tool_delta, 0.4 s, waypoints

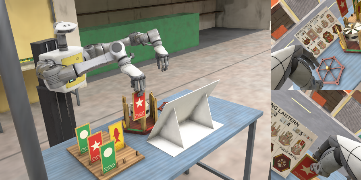R -13 446 1110, 4 100 -3, 67 -5 -74, 0, tips 17 40 134, 25 57 135, 7 55 135, -11 41 66. L 141 476 1613, 0 100 0, -47 0 88, 40, tips 14 -23 134, 26 -78 135, 7 -79 135, -11 -43 71. Base. Camera 728, -2 36 93, 100 7 0

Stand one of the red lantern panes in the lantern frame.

R611445442497502496500t501513495i499494498m500494497r500500500 L500500500500500500501t500501500i500500500m500500500r500500500 B500500500
